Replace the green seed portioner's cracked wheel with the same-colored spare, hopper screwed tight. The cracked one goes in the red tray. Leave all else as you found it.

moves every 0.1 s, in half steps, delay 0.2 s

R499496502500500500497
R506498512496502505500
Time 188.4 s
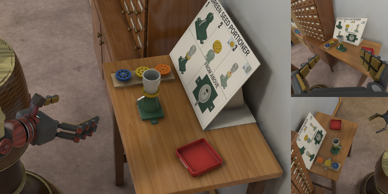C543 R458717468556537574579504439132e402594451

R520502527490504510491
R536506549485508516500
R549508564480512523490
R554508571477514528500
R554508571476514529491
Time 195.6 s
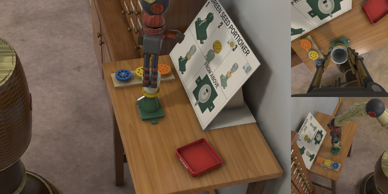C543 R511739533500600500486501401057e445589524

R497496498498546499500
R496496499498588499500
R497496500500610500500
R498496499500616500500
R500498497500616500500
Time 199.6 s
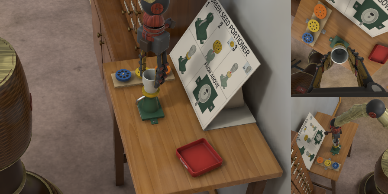C543 R511739533500600500588500452057e444590524

R500498500502386501500
R500498500502384501500
R500498500502384501500
R500498500502386501500
R500498500500386503500
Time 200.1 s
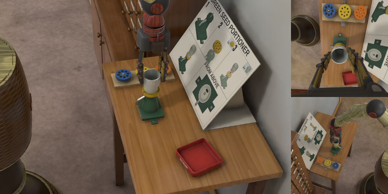C543 R511739533501600500586499551057e444590524

R500498500500386503500
R500498500499386502500
R500498500500386500500
R498498499500386500500
R497498500500386500500
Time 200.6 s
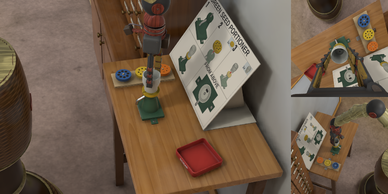C543 R511739533500600500500500600057e444590524

R497498500500384500500
R498498499500384500500
R498498499500386500500
R498498499500386500500
R498498499502386501500
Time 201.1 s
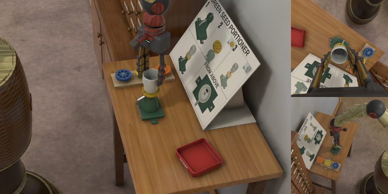C543 R511739534500600500414500551057e444590524

R498498499502386501500
R498498499502386501500
R498498499502384501500
R498498499500384500500
R498498499500386500500
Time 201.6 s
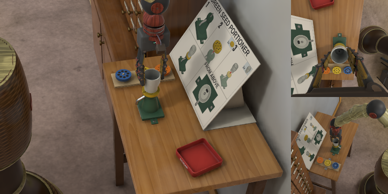C543 R511739534501600500412500452057e443590524

R498498499500386500500
R498498499500392500510
R498498499500426500500
R498498499500464500500
R498498499500488500500
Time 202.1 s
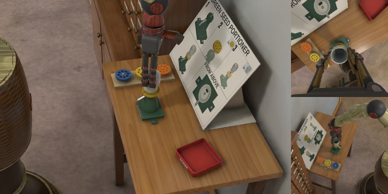C543 R511739534501600500486500401057e443590524

R498496499500504500500
R497496498500546500500
R497496498500590500500
R498498499500612500500
R500496500500616500500
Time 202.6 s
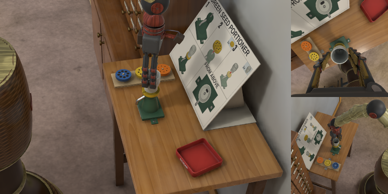C543 R510739534500600500460500408067e443590524

R498496499500616500500
R498496499498614499500
R498498499497614500500
R498496499500616500500
R498496499500616500500
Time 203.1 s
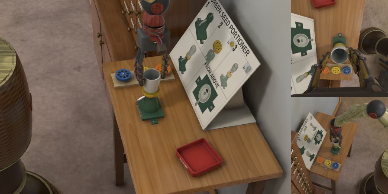C543 R511739534500600499401500488067e443590524

R500496497500614500500
R498498499500614500500
R498498499498616499500
R498496499498616499500
R498496499500614500500
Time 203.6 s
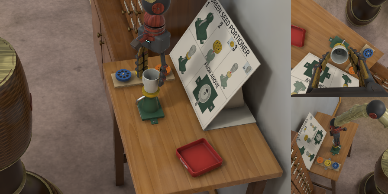C543 R511739534500600500440500580067e443591524

R497496498500614500500
R497498498500616500500
R498498499500616500500
R498496499500616500500
R498496499500614500500
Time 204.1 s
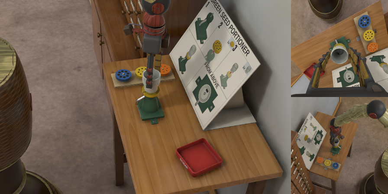C543 R511739534500600500539500592067e443591524

R498496499498614499500
R498496499498616499500
R498496499500616500500
R498498499500616500500
R498498499500614500500
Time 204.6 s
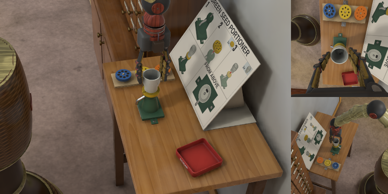C543 R511739534500600500599500513067e443591524

R498496499498614499500
R498496499498614499479
R497498500498616499500
R498498499500608500500
R498496499500568500500
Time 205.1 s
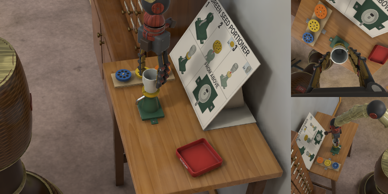C543 R511739534500600500570500428067e442591524

R498496499500526500500
hold
hold
hold
hold
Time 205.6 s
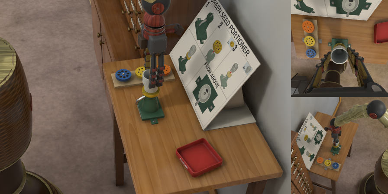C543 R511739534500600500535500406057e442591524

hold
hold
R496496499
hold
R496496499500500500500
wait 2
R496496499500454500500
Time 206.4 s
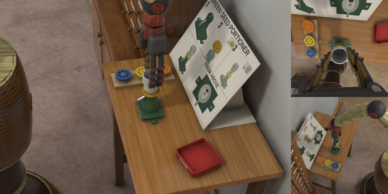C543 R511739534500600500535500406057e442591524

R496496499500408500500
R496496499500386500500
R496496499500386500500
R496496499502386501500
R496496499502384501500
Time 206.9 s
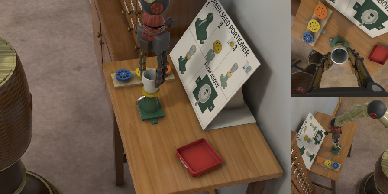C543 R511739534501600500588500452057e442590524

R496496499502384501500
R496496499502384501500
R496496499502384501500
R497496498500386503500
R497496498500386503500
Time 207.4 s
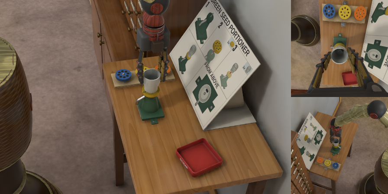C543 R511739534500600500586499552057e442591524

R497496498502386501500
R496496499499386502500
R497496500499384502500
R496496499500384500500
R497496498500386500500
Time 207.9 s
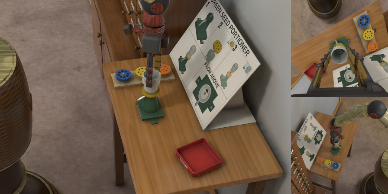C543 R510739533500600500499500600057e442591524

R498496499499386502500
R497496500499386502500
R497496500500386503500
R497496500502386501500
R496496499502386501500
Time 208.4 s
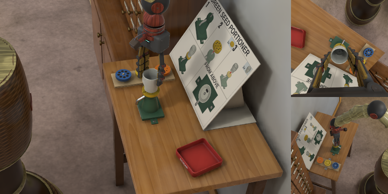C543 R511739533500600500414500551057e442591524

R496496499502386501500
R496496499502386501500
R497496500500384503500
R497496500499384502500
R496496499499386502500
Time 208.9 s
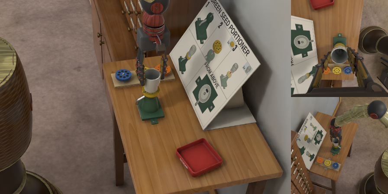C543 R511739533501600500412500452057e441591524

R496496499500386503500
R496496499500392503510
R496496499499426502500
R496496499500464500500
hold
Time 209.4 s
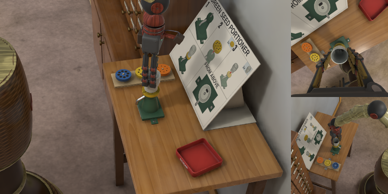C543 R511739533501600500486500401057e441591524

R496496499499506502500
R498496499499544502500
R501498498500582500500
R501498498500602500500
R498496499498606499500
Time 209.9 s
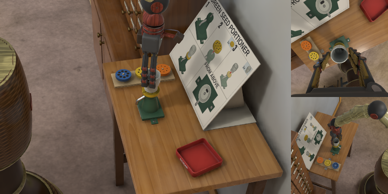C543 R510739534500600500462500407067e441591524

R498496499498608499500
R498496499500608500500
R498496499500606500500
R498498499500606500500
R498498499498608499500
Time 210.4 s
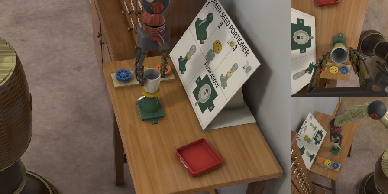C543 R511739534500600500402500478067e441591524

R497496498498608499479
R497496498500606500500
R497496498500598500500
R498498499500564500500
R498498499500518500500
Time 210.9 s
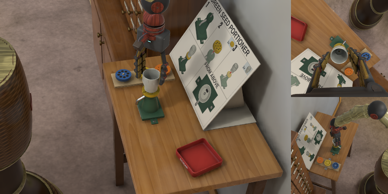C543 R510739533500600500426500567064e441591524

R497498500500460500500
R496496499500416500500
R496496499502396501500
R496496499502392501500
R496496499502392501500
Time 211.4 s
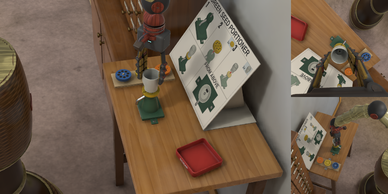C543 R511739533500600500406500535057e441591524

R496494499502392501500
R496494499499392502500
R496494499499392502500
R496494499500390500500
R496492499500390503500
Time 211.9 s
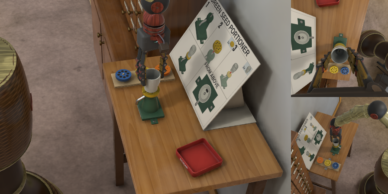C543 R511738533501600500418500443057e441591524

R496494499500392503500
R497496498500400503500
R498496499500436500500
R498496499500474500500
hold
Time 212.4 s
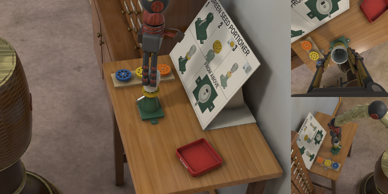C543 R511738533500600500486500401057e441591524

hold
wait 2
R498480496500504500500
R500466487501508498500
R505476456501516498500
R508504423500520500500
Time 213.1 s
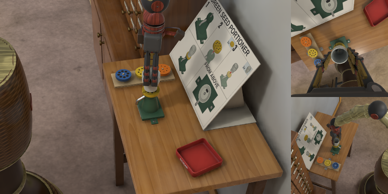C543 R510737533500600500490499401057e440590524

R514528405502520501500
R514542405500518500500
R509554414498520499500
R508566426498522499500
R505574446498522499500
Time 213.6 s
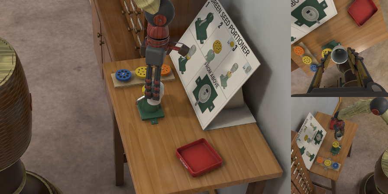C543 R514741513500600501473501404057e445594512

R502580464497520500500
R499570482497516498500
R499552494498512499500
R499528502
R496512502
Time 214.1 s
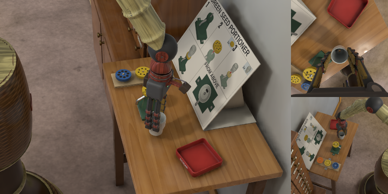C543 R515760502500600500456500410057e454607507

R498502503
hold
Re515498504
hold
hold
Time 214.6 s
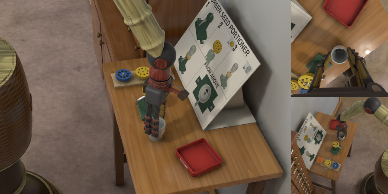C543 R515763502500600500455500411057e455608507

R497496500498500499515
hold
R497496500
hold
hold
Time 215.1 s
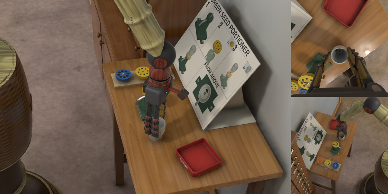C543 R515763502500600499455500411057e456608507

hold
hold
hold
R497492500
R497472500
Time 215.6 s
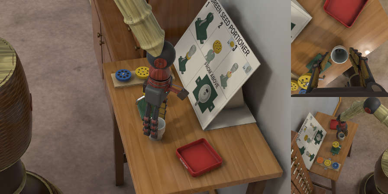C543 R515763502500600499455499411072e456608507

R499450502500500497500
R499440504495498486500
R497446508490496477503
R492454517486496469500
R490462530485496466504
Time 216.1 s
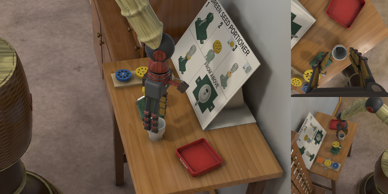C543 R515754503507600497456500410072e448599509

R488470539487496470500
R488476543489496474500
R487478540490496477505
R484480545490498477500
R479482552490498477500e430522533
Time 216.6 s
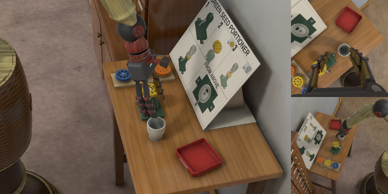C543 R513747511532594487459501409077e430595518

R477486558490498477500
R478486566489496474500
R477484570488496469500
R474486561487496468503
R481492546487496468500
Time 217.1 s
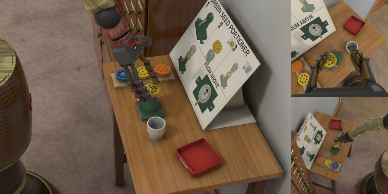C543 R508742526552583479462500407078e407605525

R491500526488496473500
R499504512491496478500
R500504500495496486500
R497500498499498494500e511500506
Re508498503
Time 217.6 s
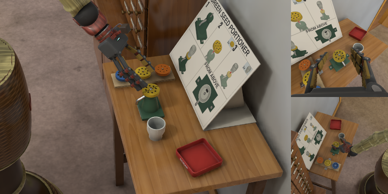C543 R505742536571565473465499406081e401612529

hold
hold
hold
hold
hold
hold
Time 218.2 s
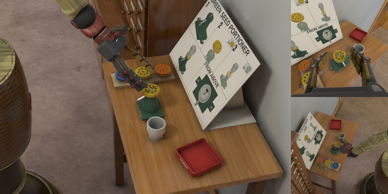C543 R505742535572564473465500406081e402611529

hold
R500496497
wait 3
R512512491500500500496e525510506
R524530488500500500491e547520510
R520546490e554528515
R508546496500500500466e545528514
R497532498
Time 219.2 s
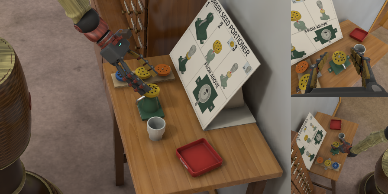C543 R509748534572564473465500406075e409614531

R496512499
hold
hold
R500474497502500501500
R502454494503502502500
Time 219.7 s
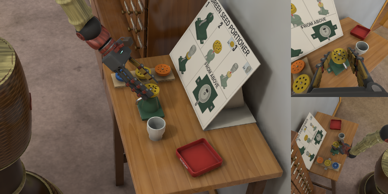C543 R509752534572564473465500406058e412617532

R517452470507512508500
R536474442509522514500
R556494422509522514500
R565508411506518512500
R564512408506514509500
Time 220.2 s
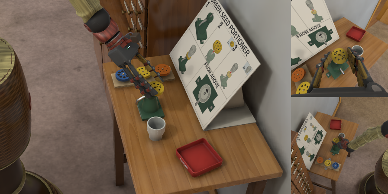C543 R516745524563571470455502411057e417609529

R561512408505512506500
R561512408504512505500
R561516408504510505500
R563520410505512506500
R563522410506514509500
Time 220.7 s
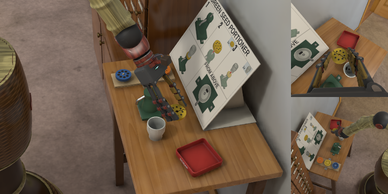C543 R533750501554577466445502416057e434612519

R560526413507516510500
R553530422507518510500
R535528446506518509500
R518520473504514508500
R503508492502508504500
